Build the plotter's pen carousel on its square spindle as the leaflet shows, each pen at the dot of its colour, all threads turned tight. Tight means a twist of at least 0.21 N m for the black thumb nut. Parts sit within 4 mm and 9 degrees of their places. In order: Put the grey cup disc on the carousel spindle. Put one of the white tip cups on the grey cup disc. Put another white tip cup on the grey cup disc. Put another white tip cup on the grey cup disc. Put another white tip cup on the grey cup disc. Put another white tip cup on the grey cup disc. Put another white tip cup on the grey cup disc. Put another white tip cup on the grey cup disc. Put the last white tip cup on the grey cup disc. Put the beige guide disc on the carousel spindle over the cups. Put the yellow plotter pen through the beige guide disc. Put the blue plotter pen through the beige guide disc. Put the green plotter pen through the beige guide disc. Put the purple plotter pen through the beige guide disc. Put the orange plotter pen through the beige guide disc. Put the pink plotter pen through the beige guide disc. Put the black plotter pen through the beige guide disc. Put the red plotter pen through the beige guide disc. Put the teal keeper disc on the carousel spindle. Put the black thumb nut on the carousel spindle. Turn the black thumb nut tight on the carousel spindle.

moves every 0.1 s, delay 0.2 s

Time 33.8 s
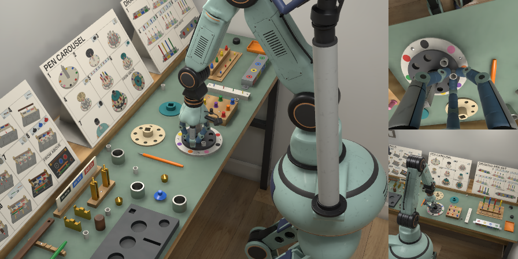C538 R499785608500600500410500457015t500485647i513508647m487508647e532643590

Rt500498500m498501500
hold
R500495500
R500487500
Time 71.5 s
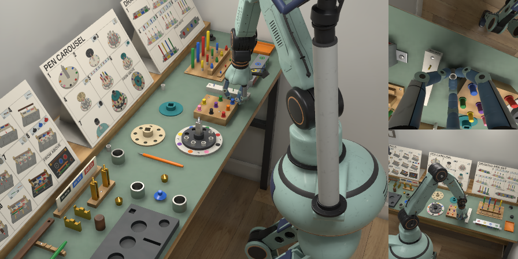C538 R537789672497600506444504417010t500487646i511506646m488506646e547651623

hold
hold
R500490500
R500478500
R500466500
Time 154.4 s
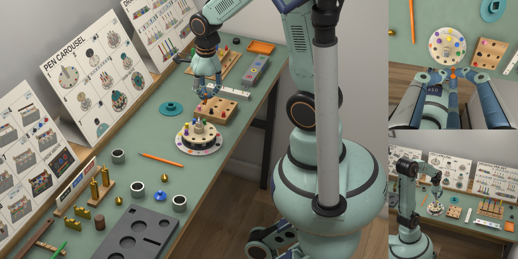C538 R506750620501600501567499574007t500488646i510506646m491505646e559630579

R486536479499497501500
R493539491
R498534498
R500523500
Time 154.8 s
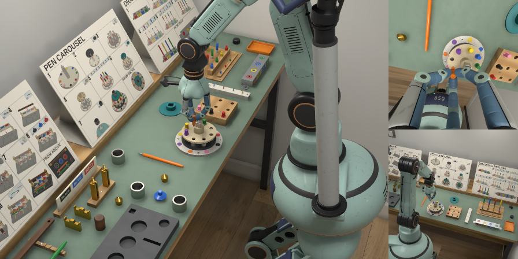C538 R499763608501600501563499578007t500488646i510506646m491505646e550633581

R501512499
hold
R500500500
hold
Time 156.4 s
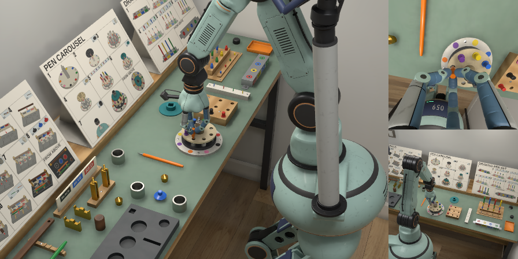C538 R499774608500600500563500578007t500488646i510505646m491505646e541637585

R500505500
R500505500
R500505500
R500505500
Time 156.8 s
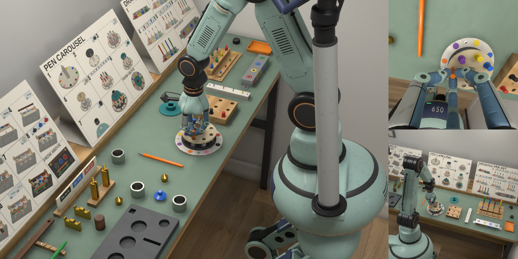C538 R499776608500600500563500578007t500488646i510505646m491505646e539638586

R500505500
R500505500
R500504500
hold
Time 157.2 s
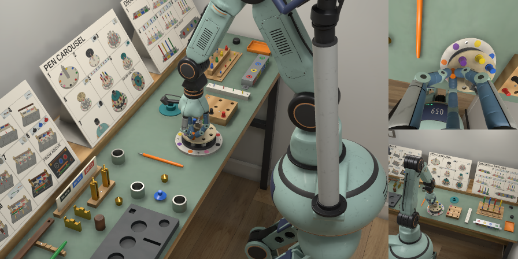C538 R499778608500600500563500578007t500488646i510505646m491505646e537639587

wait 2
Rt500504498i495498497m505497497
Rt500501500i499500500m501500500
Rt500498500i502501500m498501500
Rt500496500i504502500m496502500
Rt500496500
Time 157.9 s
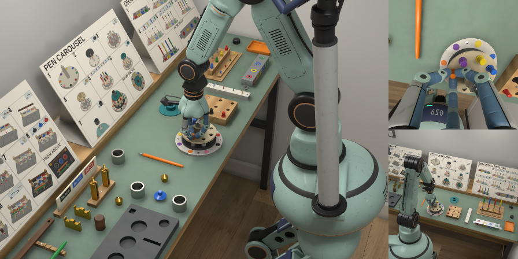C538 R499778608500600500563500578009t500487646i511506646m490506647e537640587

Rm497502500
Ri502501500m497502500
hold
R500496500
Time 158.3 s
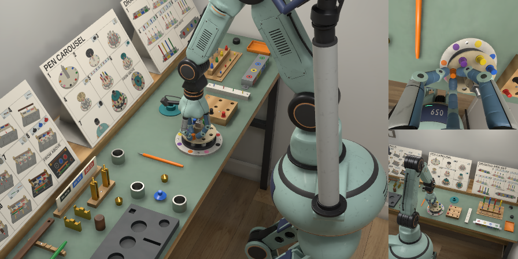C538 R499778608500600500563500578017t500483646i514508646m486507646e537640587

R500487500
R500476500500499500500
R501467501500498500500
R502464509500494500500
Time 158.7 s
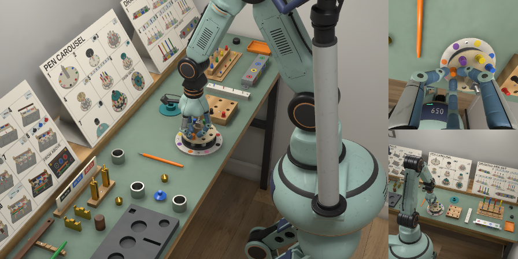C538 R499775608500600500563500578019t500483646i515508646m485509646e541637585

R502467521500488499500
R503475531500484499500
R504484538500482499500
R504492542500482500500
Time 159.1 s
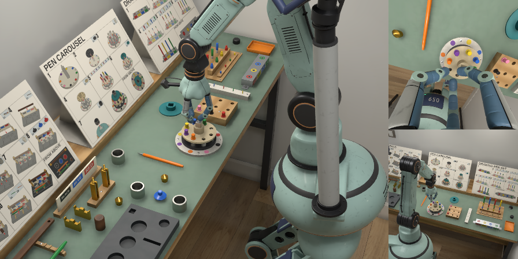C538 R499761612500600500555500584019t500483646i515508646m484509646e549633582

R504497544500482500500
R505501543501482500500
R505504542501483499500
R504510541501483499500
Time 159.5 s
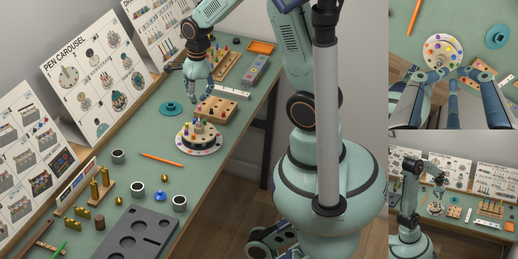C538 R501757630499600499530501595019t500483646i515508646m485509646e549634588

R504519538501482500500
R503526529501484500500
R502531516500489500500
R500531506501494500500
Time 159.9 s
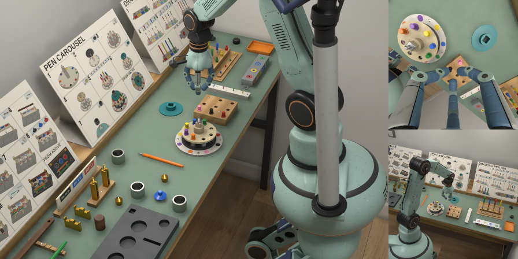C538 R503763650500600500501500600019t500483646i515508646m485509646e542641601

R500524502501498500500
R500515500
hold
hold
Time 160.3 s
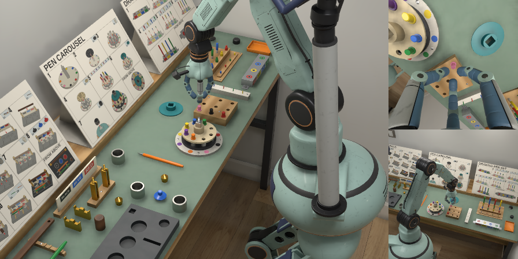C538 R503774653500600500493500600019t500483646i515508646m485509646e538646606

hold
hold
R500500500
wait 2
R500508500
R500515500
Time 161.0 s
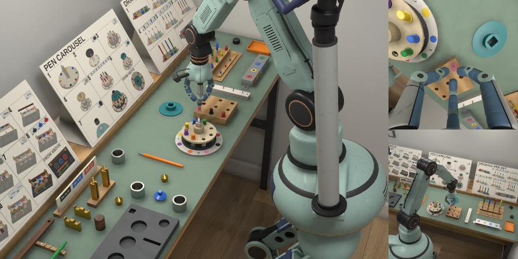C538 R503775652500600500493500600019t500483646i515508646m485509646e537646607

R500517500
R500514501
R500509500
hold
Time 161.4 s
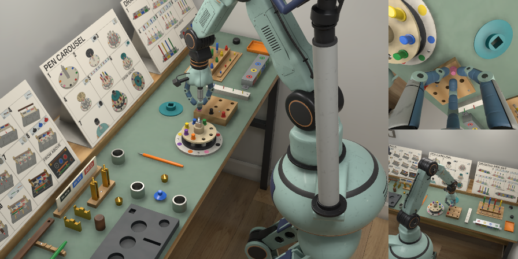C538 R503780653500600500493500600019t500483646i515508646m485509646e535649609

hold
Rt500505500i497498500m504498500
hold
Rt500505500i496498500m504498500
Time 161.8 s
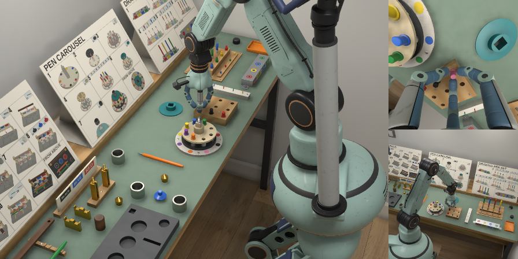C538 R503783653500600500493500600018t500484646i515508646m485508646e534650610

Rt500505500i496498500m504498500
Rt500505500i496498500m504498500
Rt500501500i499500500m501499500
Rt500503498i495497497m505497497
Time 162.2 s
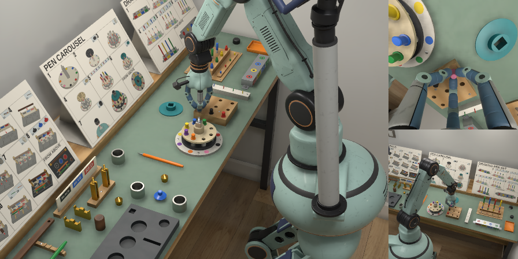C538 R503782652500600500493500600009t500489647i511506647m489507647e534650610

Rt500506496i491495495m509494494
Rt500509495i489494494m511493493
hold
Rt500508496m510494494
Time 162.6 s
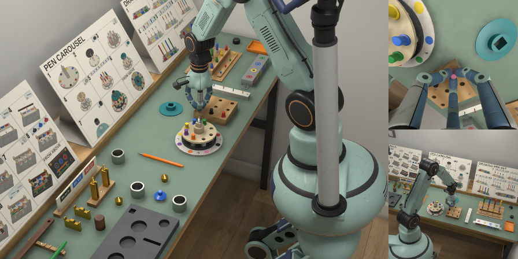C538 R503783653500600500493500600007t500489646i511506646m490506646e534650610

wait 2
R500490500
R500479500
R501467500
R501459499
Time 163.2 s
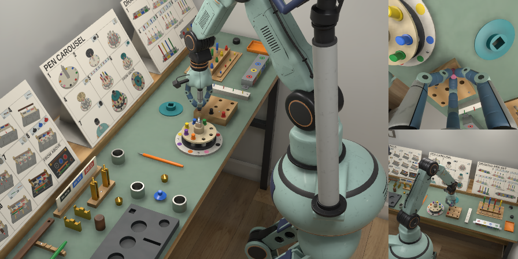C538 R503778653500600500493500600007t500490646i510506646m490506646e536648608

R500452497
R501450492
R502459477500499500500
R503470461
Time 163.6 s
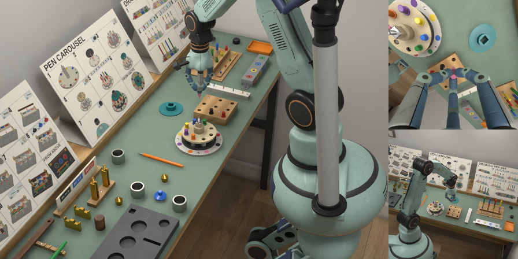C538 R503761652500600500493500600007t500490646i510506646m490506646e542641601

R503483451499499499500
R504493448499498499500
R504500447
R504506447499499500500
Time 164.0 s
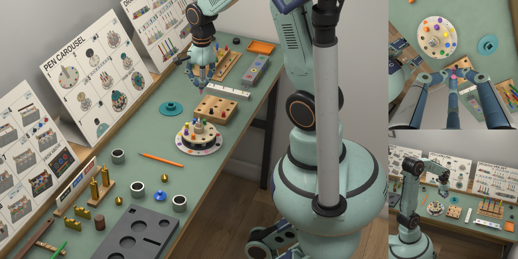C538 R505749632500600501491499600007t500490646i510506646m490506646e554632584

R503517451499499500500
R503528458499498500500
R501536474
R500539489
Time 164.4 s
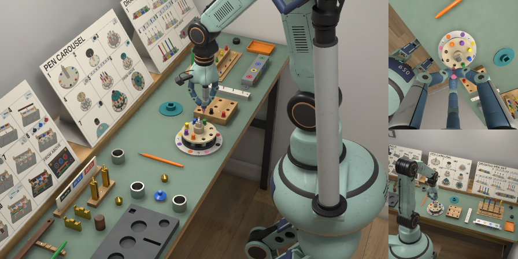C538 R506754613500600501489499599007t500490646i510506646m490506646e558630578

R500533497
R500524499
R500512500
hold
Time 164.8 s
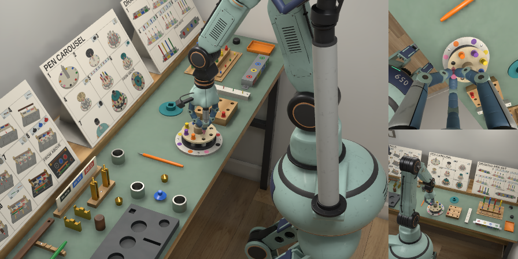C538 R507770608501600500488500599007t500490646i510506646m490506646e547634583

Ri491494494m510495494
R500500500
hold
hold
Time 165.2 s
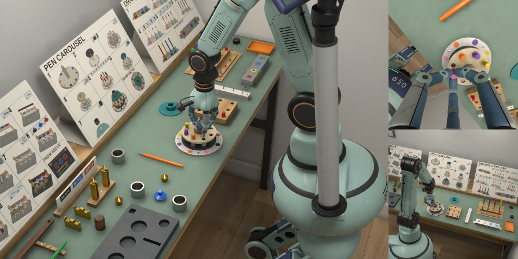C538 R507771608500600500488500599007t500490646i510506646m490506646e547634583

hold
R500501500
R500502500
R500502499
R500503499
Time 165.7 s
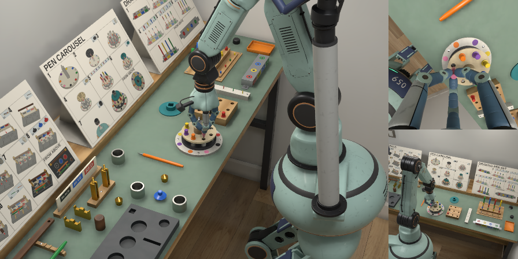C538 R507771608500600500488500599007t500490646i511506646m490506646e546634584

R500504500
R500505500
R500505500
R500505500
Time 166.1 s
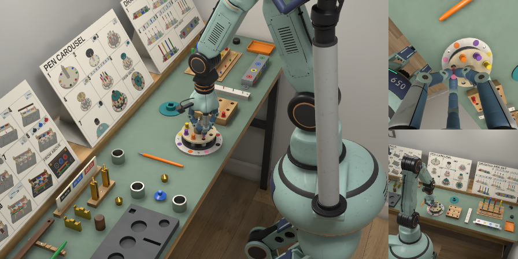C538 R507773608500600500488500599007t500490646i511506646m490506646e545635584

R500505500
R500505500
R500505500
R500505500
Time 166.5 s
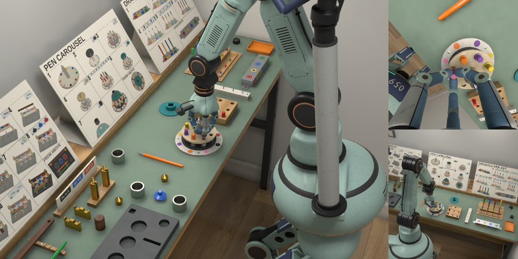C538 R507775608500600500488500599007t500490646i511506646m490506646e543636585

R500505500
R500505500m509494495
R500505500
R500504500
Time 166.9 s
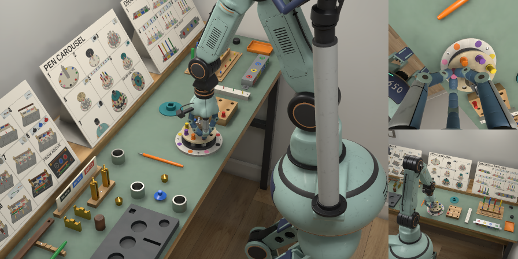C538 R507778608500600500488500599007t500490646i511505646m490506646e541637586

hold
hold
hold
Rt500504498i495497498m505497498
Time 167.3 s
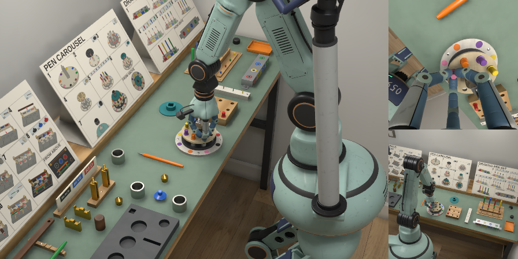C538 R507779608500600500488500599007t500490646i510505646m490506646e540638587

Rt500501500i499500500m501500500
Rt500498500i502501500m498501500
Rt500496500i504502500m496502500
Rt500495499
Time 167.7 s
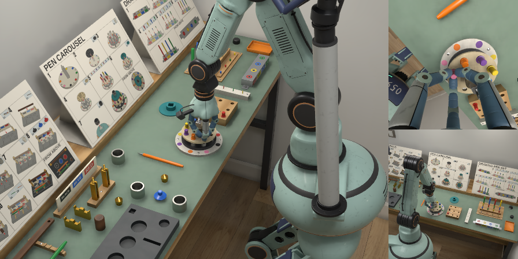C538 R507779608500600500488500599009t500489647i511506646m489507647e540638587

Rt500496500
Rt500497500i501501500
Ri501501500m499501500
R500496500
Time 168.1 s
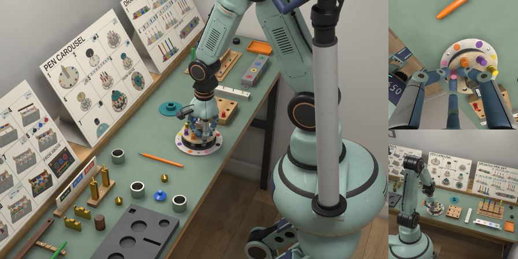C538 R507779608500600500488500599017t500484646i515508646m486508647e540638587

R500487500t500499500
R500476501
R501466502500498500500
R502463510500494500500
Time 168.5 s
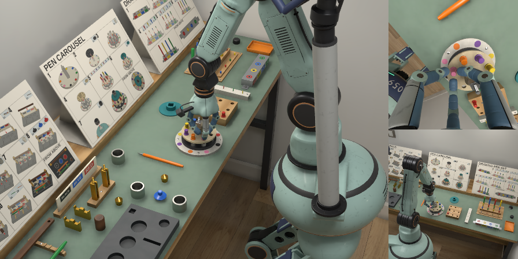C538 R507775608500600500488500599019t500482646i515509646m485509647e542637586

R504465523500489500500
R506473536500486500500
R507484545500485499500
R508494548500484499500
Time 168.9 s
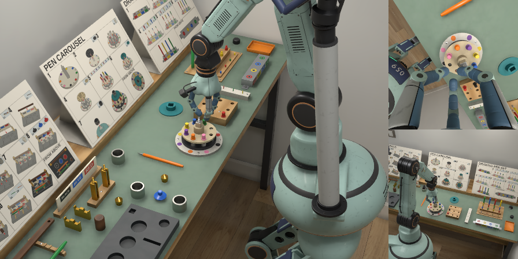C538 R508758617499600500474500597020t500482646i515509646m485509647e555631581

R509501550500484499500
R508509548501485499500
R508519545501484500500
R506528534501486500500
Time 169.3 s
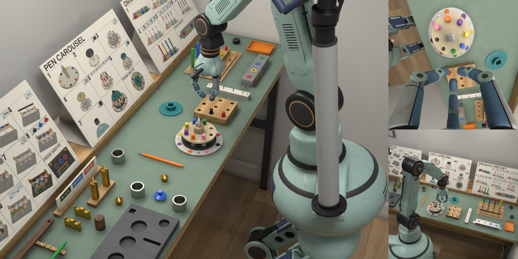C538 R512758638500600499452501588020t500482646i515509646m485509647e551634590

R503535520501490500500
R501533508501495500500
R500525502
R500516500
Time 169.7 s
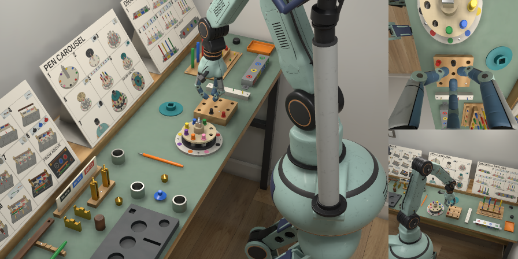C538 R514770648500600499440501580020t500482646i515509646m485509647e545639600

R500507499
hold
R500500500
hold
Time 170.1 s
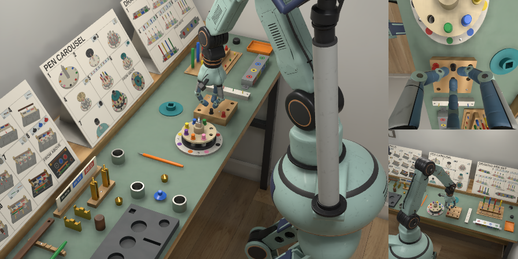C538 R514775648500600500439500579020t500482646i515509646m485509647e542643604

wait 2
R500508500
R500515501
R500517501
R500515501
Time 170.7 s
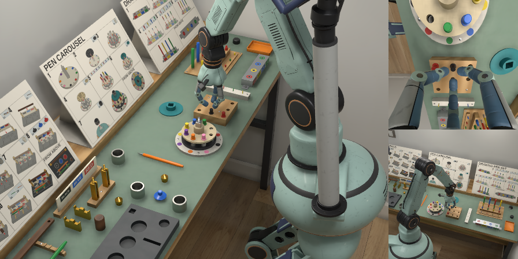C538 R514777648500600500439500580020t500482646i515509646m485509647e541643605

R500509500
hold
hold
Rt500504500i496498500m504497500
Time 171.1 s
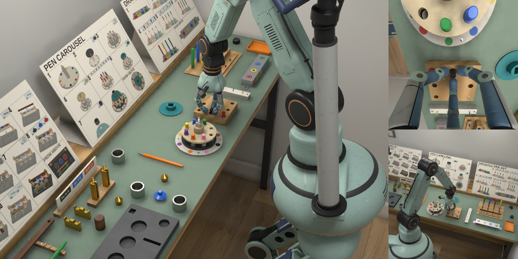C538 R514783648500600500439500579020t500482646i515509646m485509647e539646608

hold
Rt500504500m504497500
Rt500504500i496498500m505497500
Rt500504500i496498500m505498500
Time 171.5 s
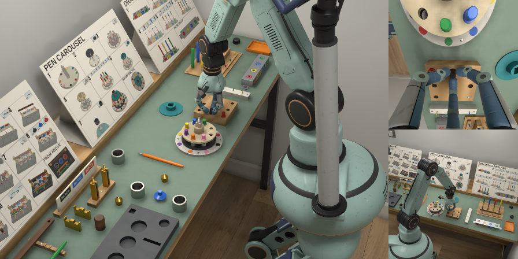C538 R514783648500600500439500579012t500486646i512507646m488507647e539646608

Rt500501500i498499500m501500499
Rt500503499i496498498m505497497
R500501500t500506496i492495495m509495494
Rt500507496i491495494m510494494
